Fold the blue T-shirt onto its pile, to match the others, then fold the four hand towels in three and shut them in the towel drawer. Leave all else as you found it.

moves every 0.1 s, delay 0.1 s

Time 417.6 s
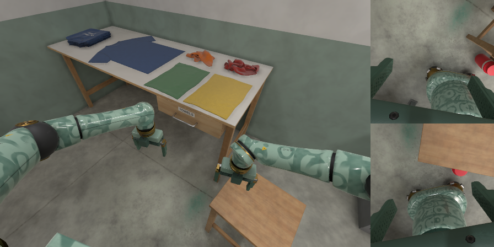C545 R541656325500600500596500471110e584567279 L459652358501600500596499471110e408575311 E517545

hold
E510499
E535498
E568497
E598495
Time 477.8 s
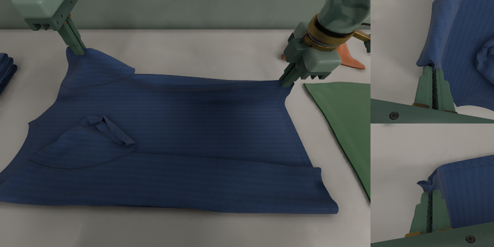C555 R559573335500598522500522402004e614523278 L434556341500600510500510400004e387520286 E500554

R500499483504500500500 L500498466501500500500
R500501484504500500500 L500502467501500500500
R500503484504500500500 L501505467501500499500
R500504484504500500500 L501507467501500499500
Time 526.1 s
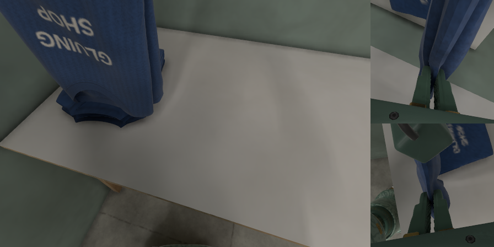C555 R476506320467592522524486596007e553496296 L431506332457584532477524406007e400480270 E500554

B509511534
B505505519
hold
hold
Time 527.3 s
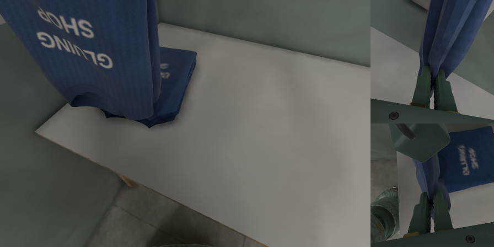C555 R477506321467592522524486596007e553497296 L431506332457584532477524406007e400480270 E500554

hold
hold
hold
hold
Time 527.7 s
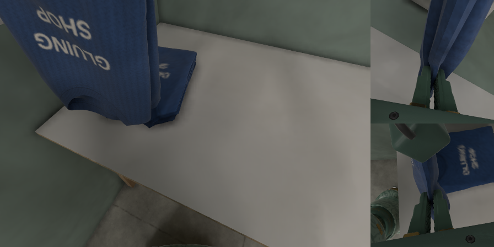C555 R477506321467592522524486596007e553497296 L431506332457584532477524406007e400480270 E500554

hold
hold
hold
hold
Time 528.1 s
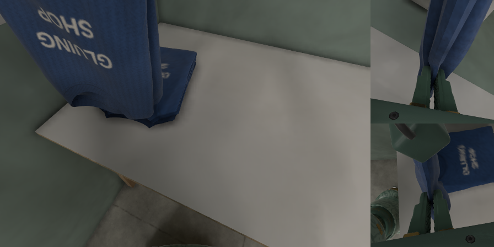C555 R477506321467592522524486596007e553497296 L431506332457584532477524406007e400480270 E500554

hold
hold
hold
hold
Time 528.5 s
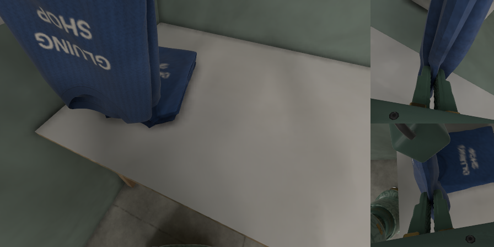C555 R477506321467592522524486596007e553497296 L431506332457584532477524406007e400480270 E500554

hold
hold
hold
hold
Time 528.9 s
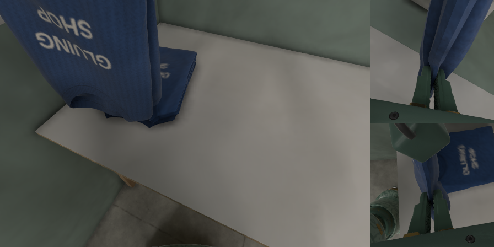C555 R477506321467592522524486596007e553497296 L431506332457584532477524406007e400480270 E500554

hold
hold
hold
hold
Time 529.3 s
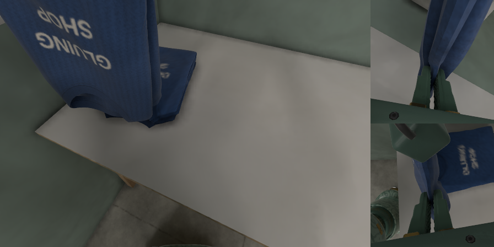C555 R477506321467592522524486596007e553497296 L431506332457584532477524406007e400480270 E500554

hold
R503502502 L502502503
R505504506 L505504507499500500500
R509507512 L509507512498500500500
R512508515501500499500 L511508515498500500500
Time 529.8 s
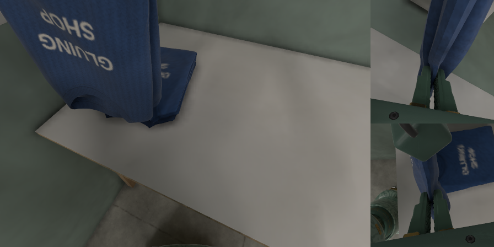C555 R478507322467592522524486596007e554498297 L432507333457585531477523406007e401481272 E500554

R512509515 L511509516498500500500
R510510514501500499500 L509510515498501500500
R508512513 L507512513498501500500
R506514512501500499500 L504514512498500500500
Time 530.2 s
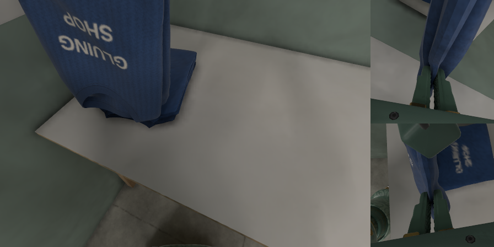C555 R482511329468592523524485596007e557500298 L436511340458586528476519405007e406483278 E500554

R504517511 L503517511498500500500
R503518510 L503518511
R503518510501500500500 L502519511499500500500
R503518510 L502518511499500500500
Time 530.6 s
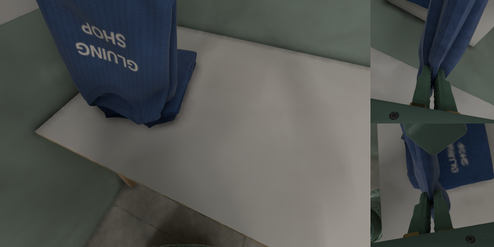C555 R484519334469592523524484596007e560505301 L438518345458587526476517404007e408487284 E500554

R503517511 L502517511498500500500
R502516512 L502517512498500500500
R502516513501500499500 L502516513498500500500
R503516513 L502516514498500500500
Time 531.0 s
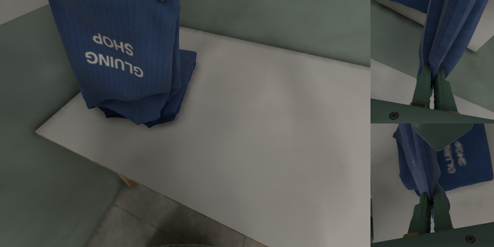C555 R485527339469592524524483596007e561511303 L439526351458588523476514404007e410493289 E500554

R503515514 L502516514498500500500
R503515514 L502515514
R502515514501500499500 L502515514499500500500
R502515513 L501516514499500500500
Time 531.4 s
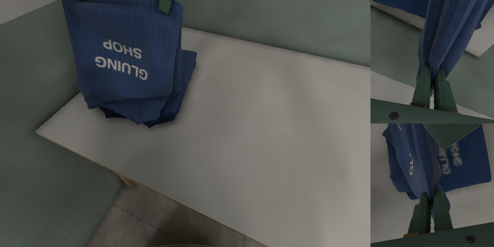C555 R486535346470592525524482595007e561516304 L440534358459589520476511404007e415500294 E500554

R502515513501500499500 L502516514499500499500
R503515514 L502515514
R503515514502500499500 L502515514
R503516514 L503515514500501500500
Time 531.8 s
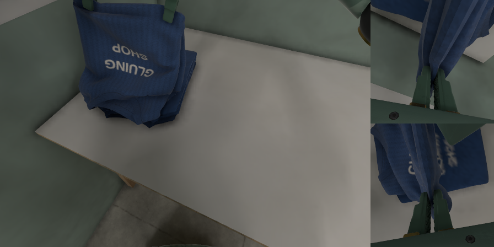C555 R487541352471592526524481595007e560519305 L441541363460590519476510403007e418504298 E500554

R503515514 L502515514499501499500
R503514514501500500500 L502515514
R503511511 L502512511
R502508508501500499500 L501508507500500500500
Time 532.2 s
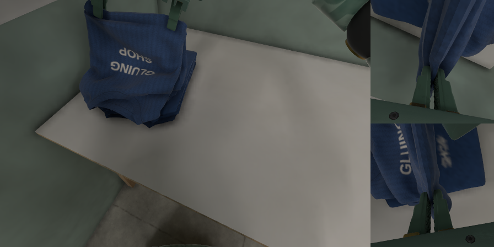C555 R488548358472592527524479595007e560523306 L442547370461590518476509403007e423511301 E500554

R501504503 L500503503
hold
R501499499
hold
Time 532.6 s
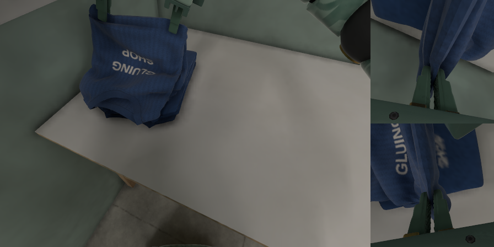C555 R488550361472592528524478595007e559524306 L442550372462591518476509403007e425513302 E500554

hold
hold
R501499500 L500500500
R503501503501500500500 L503501503501500500500
R506503507502500499500 L506503507503500499500
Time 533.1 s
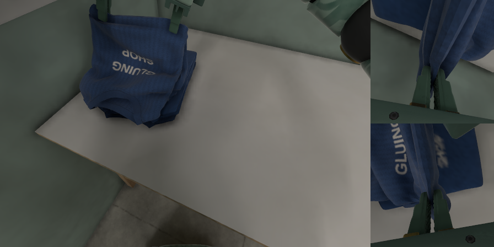C555 R489550361472592529524478595007e559524306 L443550373462590518476509403007e425513302 E500554

R511505512504500498500 L510506512505500497500
R514506515505500498500 L513507515506500496500
R515507516505500498500 L515508517507501496500
R514508517505500497500 L514508517507501497500
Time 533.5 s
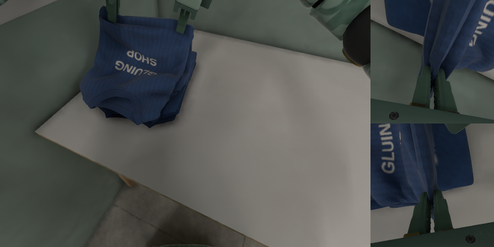C555 R493553367475591533524473593007e561525306 L447553378466591525476517404007e428515303 E500554

R513509517505501497500 L512509517507500497500
R511509516505501497500 L510509517507500496500
R508510516505500498500 L508510517507501496500
R505511516505500498500 L505512516507501496500
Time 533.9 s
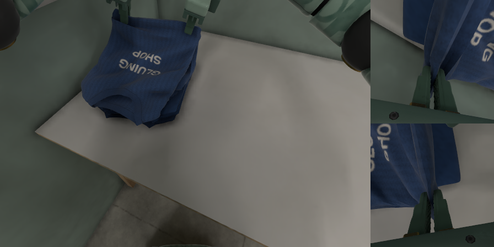C555 R498557374479589540523465591007e562528306 L452557385471590533477527407007e433519304 E500554

R504514515504501498500 L503514516506501497500
R503515514504501498500 L503515516506501497500
R503516515504500498500 L503516515506500497500
R503516514504500498500 L503517515506500497500
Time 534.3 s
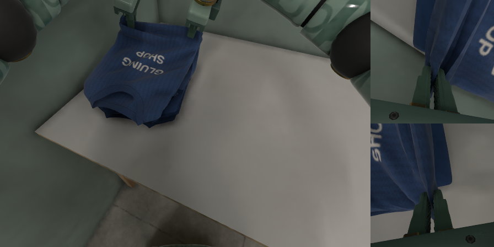C555 R500564381481587545523460589007e560531306 L454563392476588541477536410007e435523305 E500554

R502517513504500498500 L502517514506501497500
R502517513504501498500 L502517514506501497500
R500517513504501498500 L500517514506501497500
R499517513504500499500 L499517514505501498500
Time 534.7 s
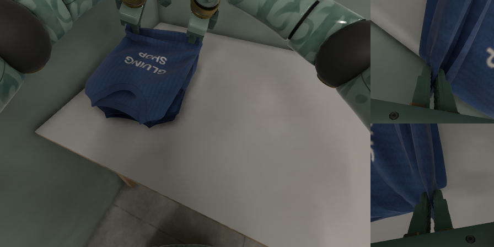C555 R501571387484586549522455586007e558535307 L455571399480585548478544413007e437528306 E500554

R498517513504500499500 L498517513505501498500
R497517512504501498500 L497518513505500498500
R496518511 L495518512504500498500
R496518510503500499500 L497517510504501498500
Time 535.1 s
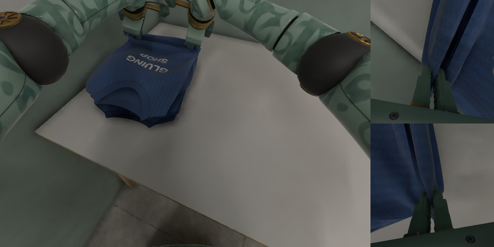C555 R500579393486584553521450584007e552539307 L454579404483583553479550416007e440533306 E500554

R497514507 L498514508
R497510504502500499500 L497511505502500499500e525508496
R498505502 L499505502e517504497
hold
